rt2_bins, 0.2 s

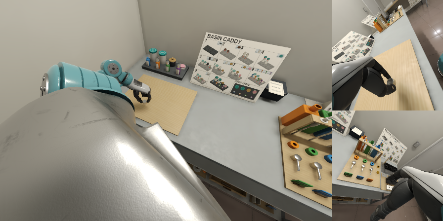R 461 -392 261, 0 -1 -100, 100 0 0, 96, tips 15 -12 123, 21 106 124, 4 106 125. L 226 441 73, 0 0 -100, -87 50 0, 9, tips 15 -29 124, 15 -62 125, 7 -44 65. Base. Camera 106 59 538, 32 47 -82, 83 -56 0

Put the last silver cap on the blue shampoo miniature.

0 128 128 128 128 128 128 0 128 128 128 128 128 128 128 128 128 143 153 142 128 128 155 255 128 128 128 128 128 128 128 128 128 128 128 128
